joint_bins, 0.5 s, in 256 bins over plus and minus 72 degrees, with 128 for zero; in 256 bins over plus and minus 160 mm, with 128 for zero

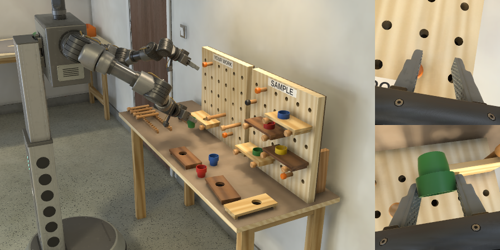R joints 60 28 -106 86 7 -44 88, 650 -129 143, 79 24 -57, -29 96 0, 47. L joints 56 -1 -55 80 1 -84 55, 723 -14 391, 81 3 -58, -4 100 0, 41. Torso joints 881. Base. Camera -312 -2285 1076, 37 85 -38, 92 -40 -1

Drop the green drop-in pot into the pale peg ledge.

128 100 146 88 110 124 140 96 107 139 143 130 120 140 121 97 128 128 128 128
